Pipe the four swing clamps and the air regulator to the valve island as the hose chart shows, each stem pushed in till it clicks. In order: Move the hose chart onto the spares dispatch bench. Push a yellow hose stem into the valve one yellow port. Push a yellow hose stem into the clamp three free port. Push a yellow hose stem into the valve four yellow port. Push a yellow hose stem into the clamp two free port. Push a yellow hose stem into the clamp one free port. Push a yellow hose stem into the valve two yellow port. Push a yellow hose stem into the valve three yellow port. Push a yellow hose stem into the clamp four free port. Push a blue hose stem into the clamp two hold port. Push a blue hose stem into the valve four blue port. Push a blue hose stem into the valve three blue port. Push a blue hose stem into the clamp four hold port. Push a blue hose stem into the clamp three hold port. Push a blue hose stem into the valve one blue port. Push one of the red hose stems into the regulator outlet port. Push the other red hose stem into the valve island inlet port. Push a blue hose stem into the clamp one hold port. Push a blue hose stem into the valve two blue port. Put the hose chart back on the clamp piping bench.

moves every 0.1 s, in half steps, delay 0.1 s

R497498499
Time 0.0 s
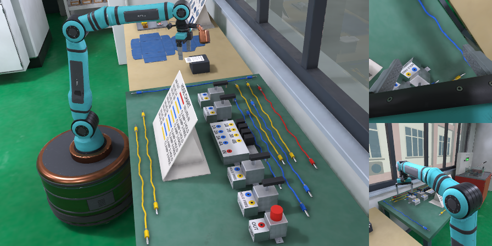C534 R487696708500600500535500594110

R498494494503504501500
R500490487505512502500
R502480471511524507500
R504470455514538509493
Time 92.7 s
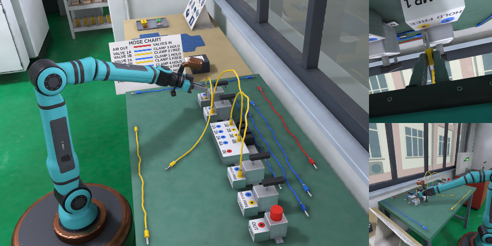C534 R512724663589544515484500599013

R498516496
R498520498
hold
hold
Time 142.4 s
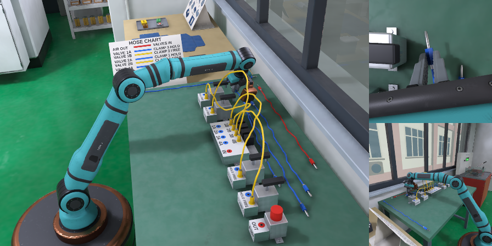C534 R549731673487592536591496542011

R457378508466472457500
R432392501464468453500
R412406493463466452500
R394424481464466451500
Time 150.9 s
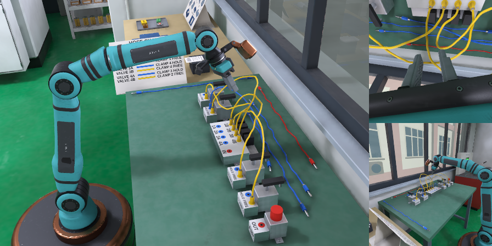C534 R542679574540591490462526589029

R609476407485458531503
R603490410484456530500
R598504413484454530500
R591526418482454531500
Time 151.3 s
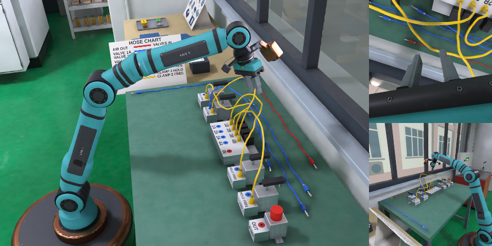C534 R560676559525596491436524573032

R583544421481452534500
R572568428478452537500
R561588433477452538503
R543608442474452537500
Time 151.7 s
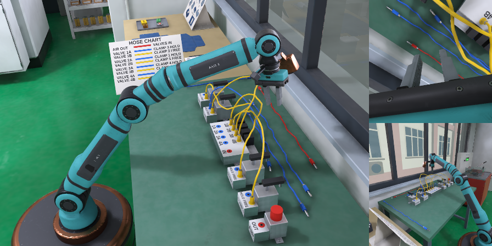C534 R572684548511598486417517553032

R526622452473454535500
R504630464472456531500
R488636474470458526500
R470634486471462519500
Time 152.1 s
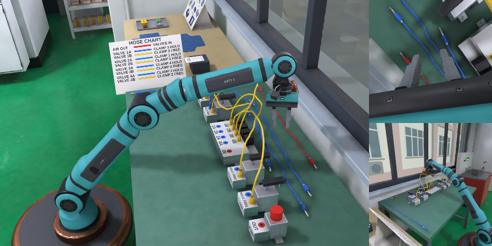C534 R576709539496595469403504523035

R459626496475466511500
R456612503480472507500
R460596506486480504500
R470572505492488502500
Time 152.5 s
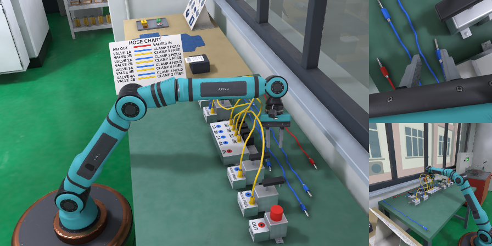C534 R571727539497590457400500507035

R482548503496494500500
R490526501
hold
hold
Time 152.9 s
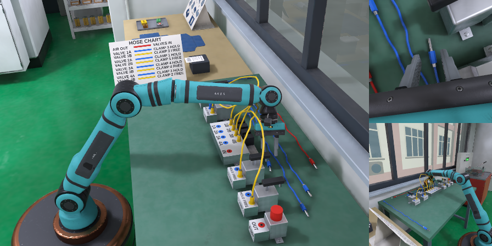C534 R568736540498589455400499503035

hold
hold
hold
hold
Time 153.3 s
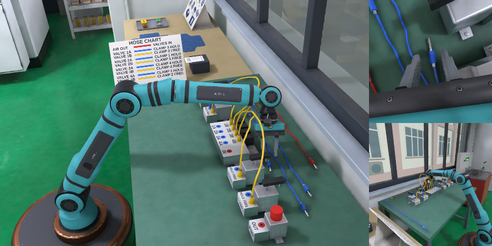C534 R568736540498589455400500503035

hold
hold
hold
hold
R498504500500498498490
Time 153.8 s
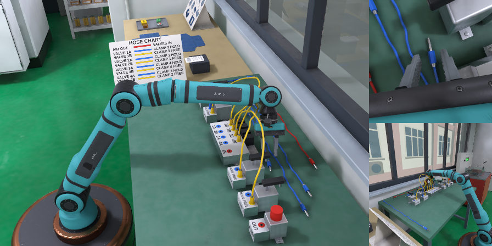C534 R568736540498589455400500503035

R498510500
R498524502
R500534502
R500542504
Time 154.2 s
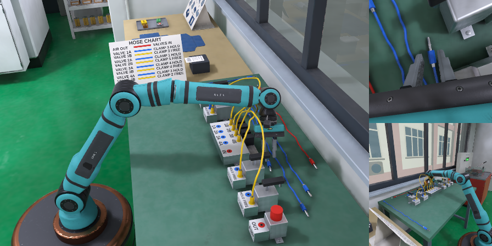C534 R568738540499589455400500502025

R500542502
R498534502
R498524500
R496512500
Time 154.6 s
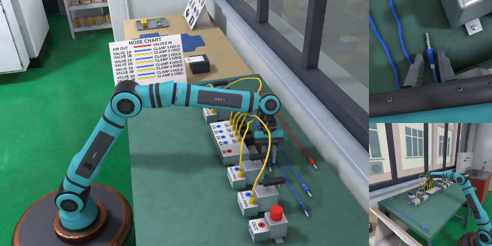C534 R568746541499589455400500502025

hold
hold
hold
R498498498500500500475
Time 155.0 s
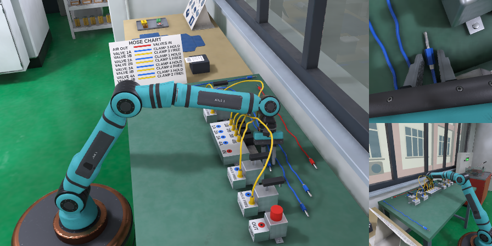C534 R568747541499589455400500502025

hold
hold
hold
hold
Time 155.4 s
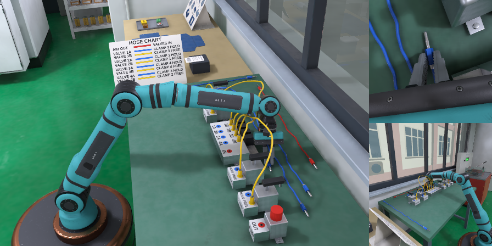C534 R568747541499589455400500502013

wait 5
R500486500
R504470498502502500500
R514442498504504500500
R527418497508506501500
R544394499514510500500
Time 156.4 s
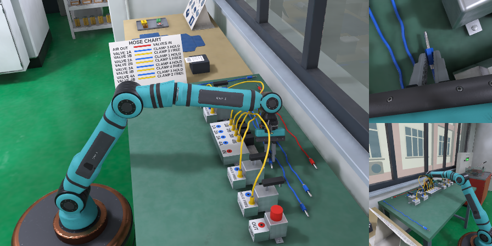C534 R570741540498590456400500504013

R556378499520516498500
R556368504529520492500
R546362510535524485500
R526358518538526478500
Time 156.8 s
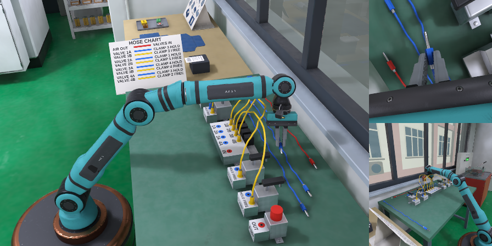C534 R580719541497596471401502515013

R505354524541526474500
R481354528541526469500
R463356531541526466500
R443360537540526463500
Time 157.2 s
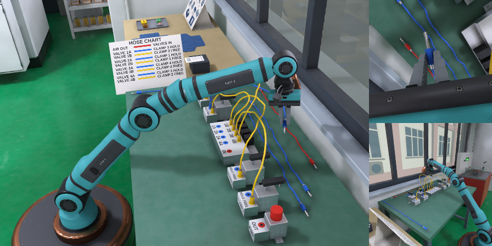C534 R580698545508599490405511529013

R428370538538526462500
R413384535539526463500
R403398534538524464500
R395422530538524466500
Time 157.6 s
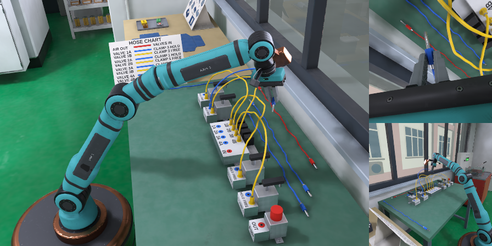C534 R569677552529595509414521547013

R389446526540524470500
R385476524543526470500
R384502523544528471500
R387532522545530473500
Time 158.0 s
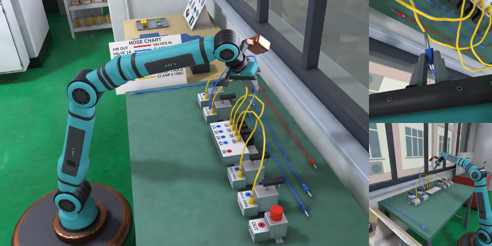C534 R551669556548584525426523564013

R392560524545530474500
R409586525545532474500
R425608526541534474500
R444624528536534477500
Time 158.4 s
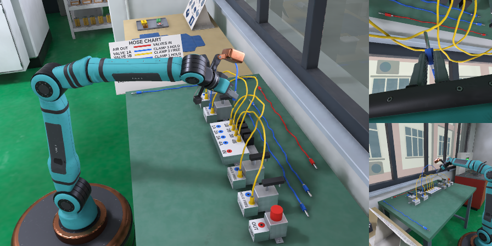C534 R534680561566566535443514581013

R460634528533534478500
R474638526526532480500
R485636523522528482500
R491626519514522488500
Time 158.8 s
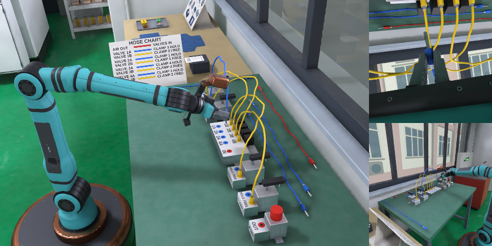C534 R528702565580550532461504592013

R496610514509516493500
R498586506506512496500
R498560504
R498534502
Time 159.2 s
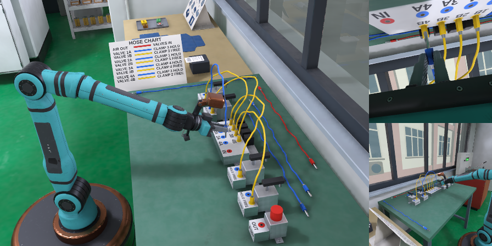C534 R527722568586544527470500595013

hold
hold
hold
hold
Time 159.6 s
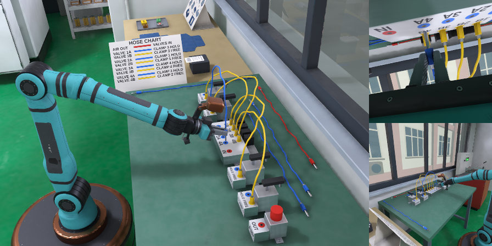C534 R527724568586544527471500596013

hold
hold
hold
R498496502
hold
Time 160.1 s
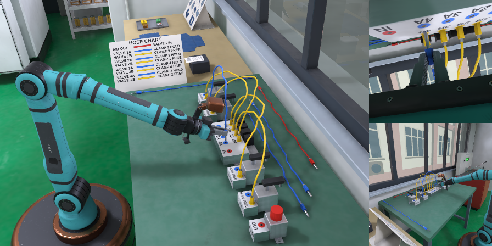C534 R527724568586545527470500596013

hold
R498498500
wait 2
R498504498
R498510498
R498518498498500500500
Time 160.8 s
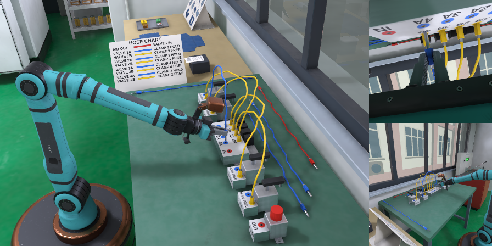C534 R527724568586544527470500596013

R498522500
R498516500
hold
hold
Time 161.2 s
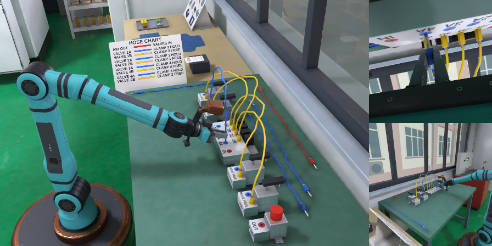C534 R527727568585545526470500596013

hold
R498512500
R498526500
R500538500
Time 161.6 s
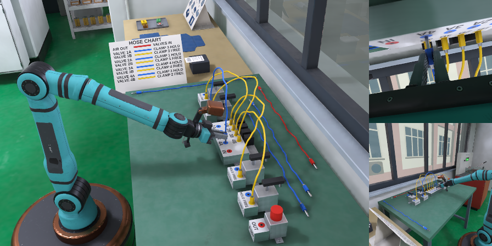C534 R527729568586544526470501596013

R500546498
R500550498
R500558500
R500554500
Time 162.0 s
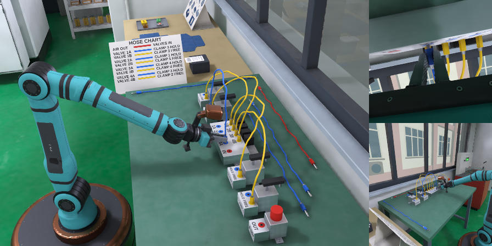C534 R527733568587542527470500595013

R500538500
R500522500
R500508500
R500500500
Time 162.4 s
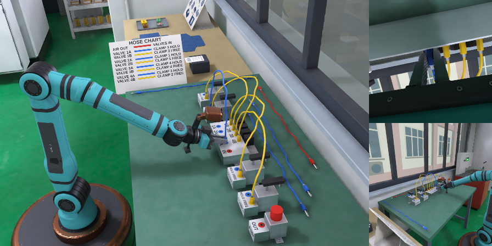C534 R527734568587541527470500595013

R500494500
R500492500
hold
hold
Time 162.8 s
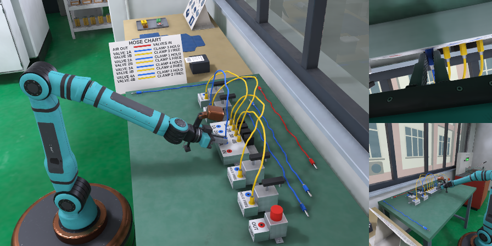C534 R527734568585545526470500595013

hold
hold
hold
hold
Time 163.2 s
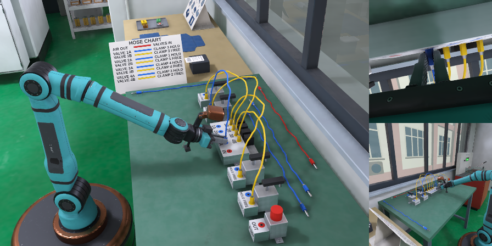C534 R527734568585545526470500596013

R498496500
hold
hold
hold
R498498500
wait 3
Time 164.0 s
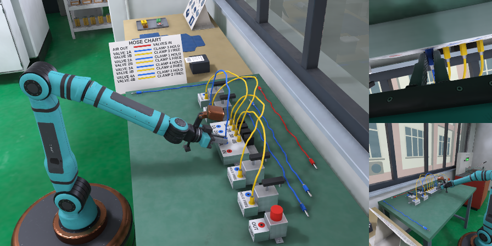C534 R527734568585545526470500596013

hold
R498498500500500500510
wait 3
R492492498
R478482495
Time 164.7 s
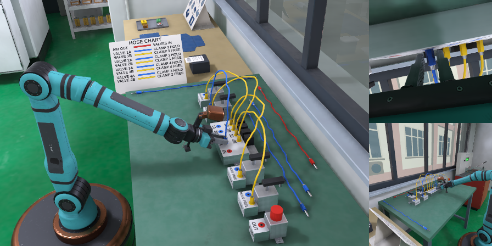C534 R527734568585545526470500596023

R458470493500500502500
R434458494500502504500
R420454504500502510500
R411452520500502514500
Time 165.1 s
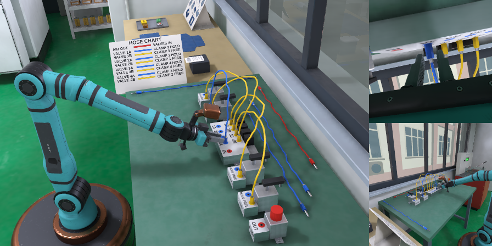C534 R520729567585546526471500596023

R415456538500504520504
R423460556499506522500
R432466568499506522504
R438470579500506522500
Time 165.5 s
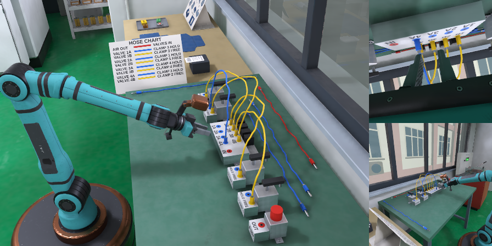C534 R508723572581554524473497596027

R445474585498508522503
R449476591498510520500
R456478598496514520500
R459482600494516518500
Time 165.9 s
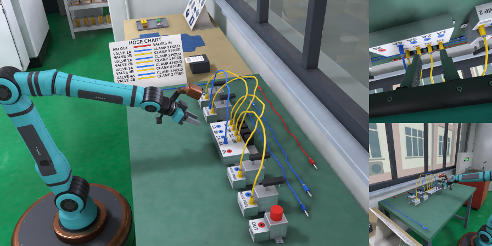C534 R498719586574564520477495597033

R462484601492518516500
R466484595491520514500
R473486582493520510503
R479490562493516509500
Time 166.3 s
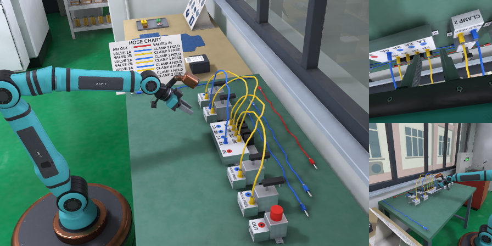C534 R491716605568573509489498599033

R487492540496510504500
hold
hold
hold
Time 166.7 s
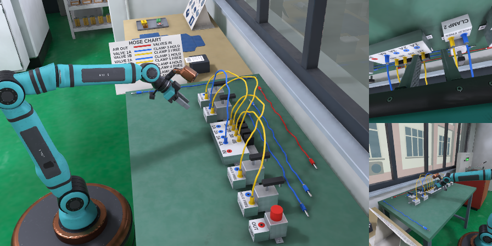C534 R489715612567574503495501600036

R498498500500500500500
hold
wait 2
B501497500
B506489500
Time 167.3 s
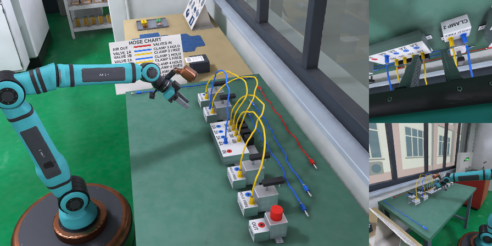C534 R489715612567575503495500600036

B512478500
B519466500
B524457500
B527450500
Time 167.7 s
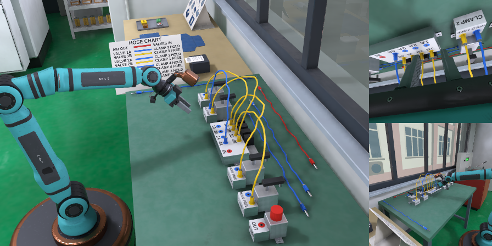C534 R491715600567575503495501600036

B529446500
B531444500
B531446500
B528450501
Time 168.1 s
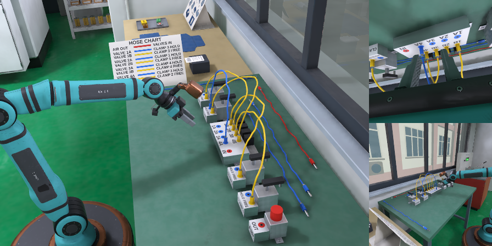C534 R495715573567575503495500600036

B524456501
B519464500
B514474499
B507486500
